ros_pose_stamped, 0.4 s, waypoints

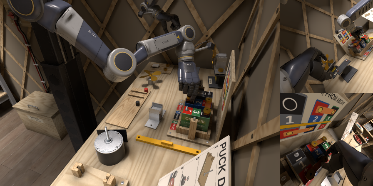R 521 -2 132, 1 0 -100, 42 -91 0, 14, tips 15 26 125, 15 66 125, 7 45 63, -10 43 56, -22 42 51. L 364 347 260, 48 -21 -85, -78 35 -52, 31, tips 15 -15 125, 15 -78 125, 6 -43 74, -10 -41 66, -22 -39 59. Base. Camera 579 -625 574, -34 75 -57, 92 38 -5
right_pose: {position: {x: 0.5206, y: -0.0019, z: 0.1320}, orientation: {x: 0.976, y: 0.217, z: 0.003, w: 0.000}}
right_gripper: {position: 0.0142}
right_thumb: {thumb_x: 0.0146, thumb_y: 0.0259, thumb_z: 0.1249}
right_index: {index_x: 0.0153, index_y: 0.0656, index_z: 0.1248}
right_middle: {middle_x: 0.0068, middle_y: 0.0446, middle_z: 0.0629}
right_ring: {ring_x: -0.0099, ring_y: 0.0428, ring_z: 0.0558}
right_little: {little_x: -0.0219, little_y: 0.0420, little_z: 0.0506}
left_pose: {position: {x: 0.3642, y: 0.3468, z: 0.2599}, orientation: {x: -0.525, y: 0.807, z: -0.227, w: 0.148}}
left_gripper: {position: 0.0306}
left_thumb: {thumb_x: 0.0152, thumb_y: -0.0151, thumb_z: 0.1246}
left_index: {index_x: 0.0150, index_y: -0.0782, index_z: 0.1255}
left_middle: {middle_x: 0.0061, middle_y: -0.0433, middle_z: 0.0742}
left_ring: {ring_x: -0.0098, ring_y: -0.0406, ring_z: 0.0657}
left_little: {little_x: -0.0216, little_y: -0.0387, little_z: 0.0594}
base: {forward: 0.0000, left: 0.0000, turn_left: 0.000}

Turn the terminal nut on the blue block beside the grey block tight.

right_pose: {position: {x: 0.5205, y: -0.0033, z: 0.1312}, orientation: {x: 0.801, y: 0.598, z: 0.000, w: -0.003}}
right_gripper: {position: 0.0134}
right_thumb: {thumb_x: 0.0140, thumb_y: 0.0267, thumb_z: 0.1247}
right_index: {index_x: 0.0153, index_y: 0.0649, index_z: 0.1248}
right_ring: {ring_x: -0.0101, ring_y: 0.0430, ring_z: 0.0557}
right_little: {little_x: -0.0214, little_y: 0.0416, little_z: 0.0508}
left_pose: {position: {x: 0.3641, y: 0.3463, z: 0.2601}, orientation: {x: -0.525, y: 0.807, z: -0.227, w: 0.149}}
left_gripper: {position: 0.0303}
left_thumb: {thumb_x: 0.0151, thumb_y: -0.0146, thumb_z: 0.1246}
left_index: {index_x: 0.0150, index_y: -0.0780, index_z: 0.1255}
left_middle: {middle_x: 0.0061, middle_y: -0.0438, middle_z: 0.0736}
left_ring: {ring_x: -0.0099, ring_y: -0.0407, ring_z: 0.0649}
left_little: {little_x: -0.0213, little_y: -0.0388, little_z: 0.0586}
base: {forward: 0.0001, left: 0.0001, turn_left: 0.000}
